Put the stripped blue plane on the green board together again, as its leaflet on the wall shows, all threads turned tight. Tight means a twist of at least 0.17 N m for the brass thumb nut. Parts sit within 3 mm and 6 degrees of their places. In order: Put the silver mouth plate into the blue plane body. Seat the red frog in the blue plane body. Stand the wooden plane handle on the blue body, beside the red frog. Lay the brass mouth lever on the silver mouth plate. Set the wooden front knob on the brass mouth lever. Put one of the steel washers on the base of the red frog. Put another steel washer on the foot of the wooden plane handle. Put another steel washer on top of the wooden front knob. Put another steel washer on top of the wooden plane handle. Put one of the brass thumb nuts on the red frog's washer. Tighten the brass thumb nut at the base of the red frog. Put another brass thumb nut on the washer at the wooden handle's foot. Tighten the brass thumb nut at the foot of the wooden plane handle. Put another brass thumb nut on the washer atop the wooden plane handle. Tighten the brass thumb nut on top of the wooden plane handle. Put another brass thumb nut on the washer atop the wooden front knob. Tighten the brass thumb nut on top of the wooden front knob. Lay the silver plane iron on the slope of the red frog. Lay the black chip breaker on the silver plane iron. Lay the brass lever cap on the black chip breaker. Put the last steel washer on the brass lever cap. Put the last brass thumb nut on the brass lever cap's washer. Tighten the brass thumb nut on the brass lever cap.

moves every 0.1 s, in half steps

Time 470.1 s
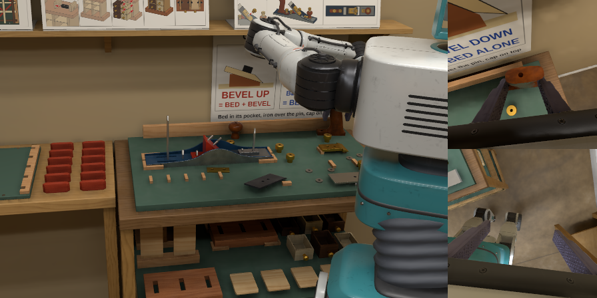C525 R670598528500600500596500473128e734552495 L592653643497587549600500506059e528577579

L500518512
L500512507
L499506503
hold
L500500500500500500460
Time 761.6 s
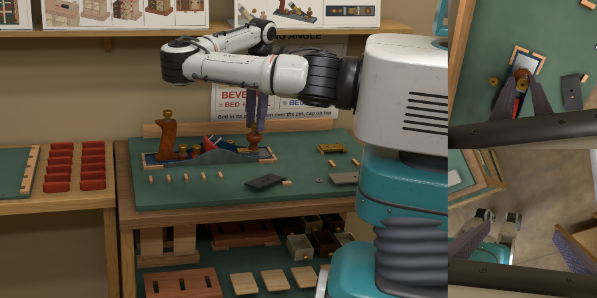C525 R670598528500600500596500473128e735552496 L527644597500600500575500434027e480583538

L499502498500398500485
L499500498500478500500
L500500500500564500500
L500500500500602500500
L500500500500608500500
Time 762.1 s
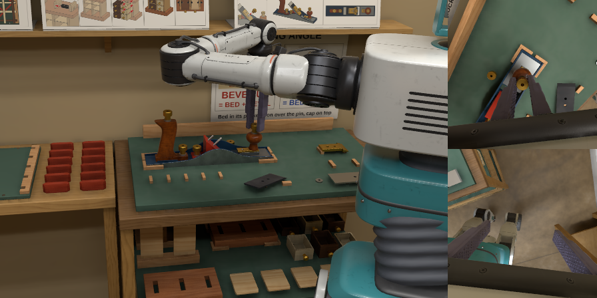C525 R670598528500600500596500473128e735552496 L527644596500600500574500432024e479583538

L500500500500608500500
L500500500500608500500
L500500500500610500500
L500500500500602500500
L500500500500564500500
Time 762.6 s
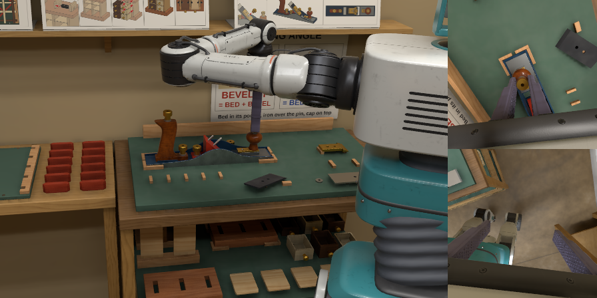C525 R670598528500600500596500473128e735552496 L527644596500600500483500401024e479583538

hold
hold
hold
L501500502500518500500
L501500502500530500500
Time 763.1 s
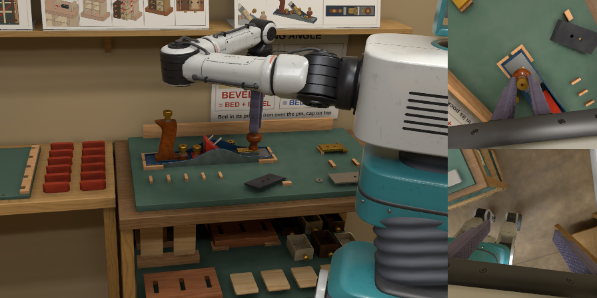C525 R670598528500600500596500473128e735552496 L527644596500600499468499405023e480583538

L499500503500522500500
hold
hold
L499500503502500499510
L499500503502500499506
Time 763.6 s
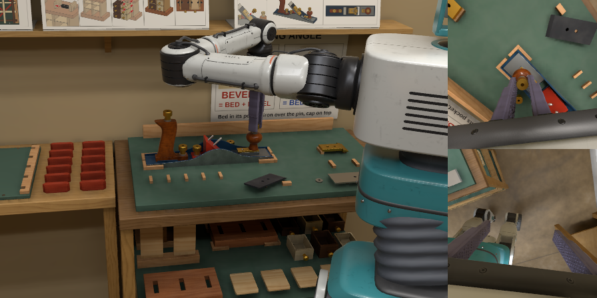C525 R670598528500600500596500473128e735552496 L527644596500600499459500409023e480583538

hold
hold
L500498500
L501488497
L501478497498500501500
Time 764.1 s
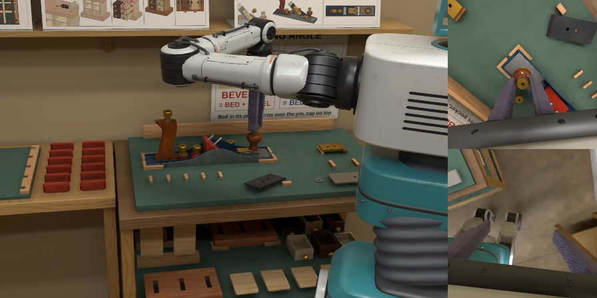C525 R670598528500600500596500473128e735552496 L527643596501600500459500409029e479583538

L505478497
L513484495
L528494488500496500500
L545504481500490500539
L565514472500482500500e514506524
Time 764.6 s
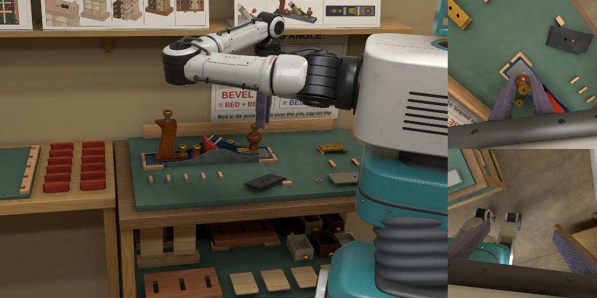C525 R670598528500600500596500473128e735552496 L533640594500600499462499407029e481584541

L580522463500474500500
L588524461500472500500
L587526459499472498500
L587524459499472498500
L589520458500472500500
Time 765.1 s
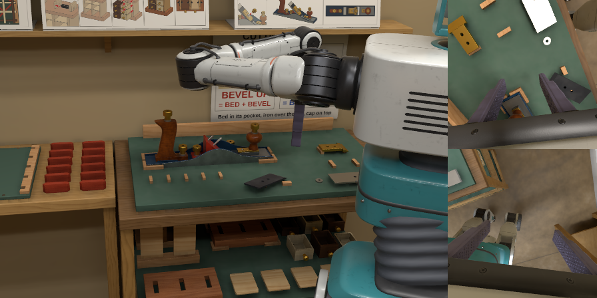C525 R670598528500600500596500473128e735552496 L556647583500600500487500401068e489590552

L590518460500472500500
L590518460499474498500
L587516459499476498500e568530550
L586514457500476500500e576522551
L577512462500480500500e569514543
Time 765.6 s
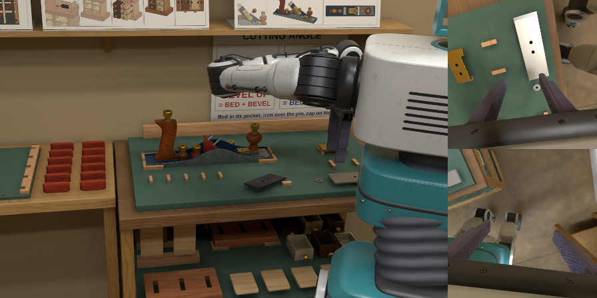C525 R670598528500600500596500473128e735552496 L581651571500600500512500401068e508599567

L565512469499486498500e558502533
L547510477499490498500e544500523
L532508484
L518504492499498498500
hold
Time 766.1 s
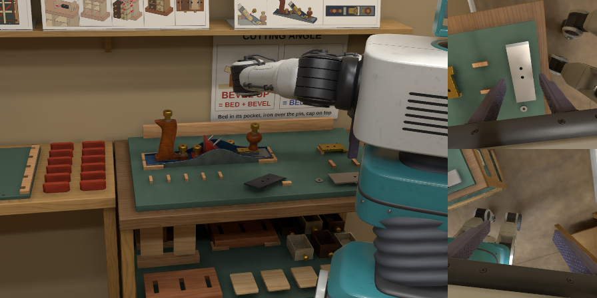C525 R670598528500600500596500473128e735552496 L593654566500600500520500402068e519600573

hold
hold
L500510500500500500492
L501522502
L499530503
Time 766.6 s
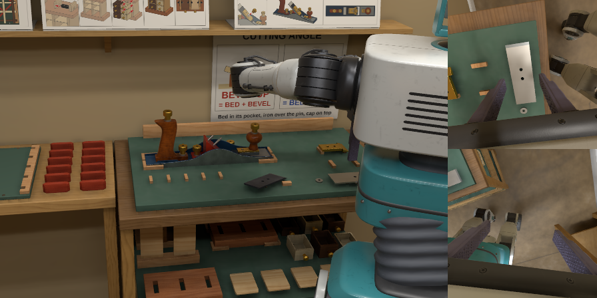C525 R670598528500600500596500473128e735552496 L593656566500600500520500402068e519601572

L498532501
L500528500
L500522500
L499514498
L500508500
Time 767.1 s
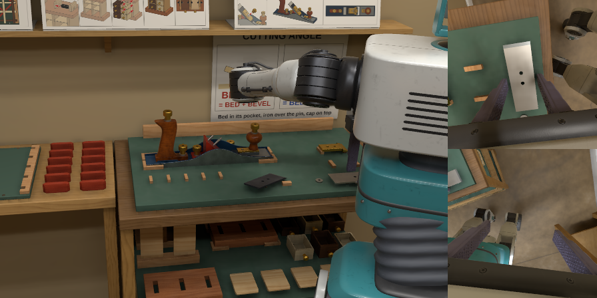C525 R670598528500600500596500473128e735552496 L593663566500600500520500402060e518604571

hold
hold
L500500500500500500460
L500500500500500500460
L500500500500500500460
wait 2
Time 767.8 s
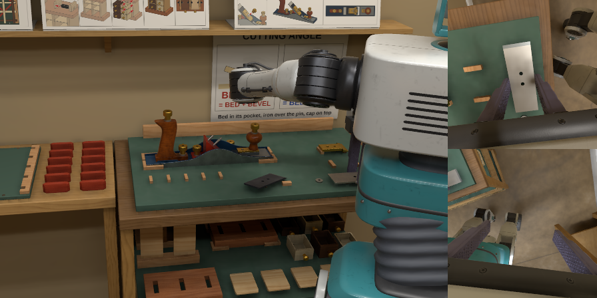C525 R670598528500600500596500473128e735552496 L593663566500600500520500402050e518604571

L500500500500500500490
L500498500500500500490
L500490500500500500490
L500478500
L500470500
L500468500
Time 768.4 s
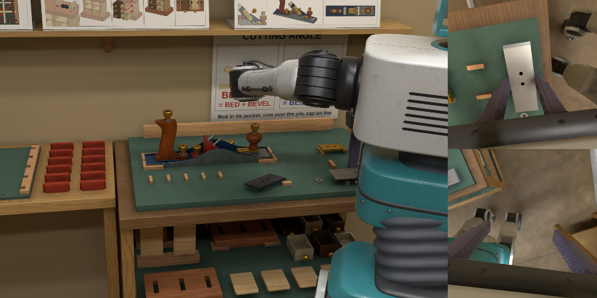C525 R670598528500600500596500473128e735552496 L593659566500600500520500402050e518603571

L500478500
hold
hold
hold
L489488504
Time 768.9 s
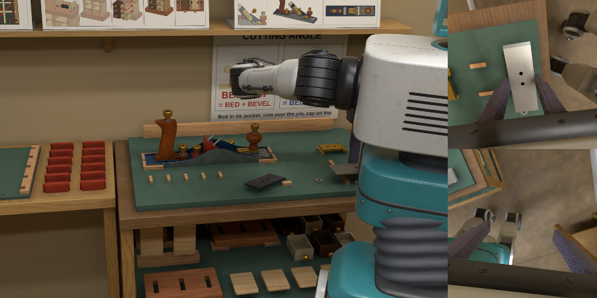C525 R670598528500600500596500473128e735552496 L592656566500600500520500402050e519602572

L473474509503500501500
L443466512502500503500
L414462515499502510500e439460475
L399464512497502523500e445442481
L392470509495500531500e460430486
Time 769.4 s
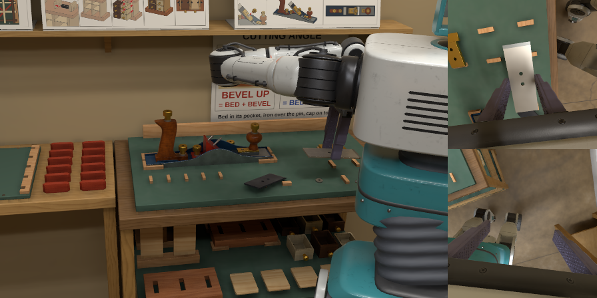C525 R670598528500600500596500473128e735552496 L572647569489599499519502402050e506592567

L388476507495500535500e466432485
L388480507493500536500e467440482
Re499498498 L387482505493500536500e472444479
L386484506493500536500e475452477
L388488510493500536500e475458477
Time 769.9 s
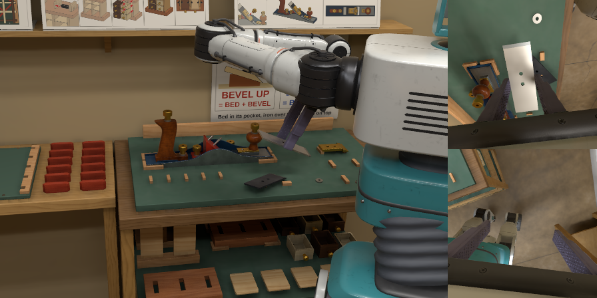C525 R670598528500600500596500473128e735552495 L541643571458590493519502402050e497576561

L388492514493500536500e478464478
L389494520492500535500e485472481
L393498527493500532500e486486483
L400502542495500531500e490498490
L408506553496500525500e495504496
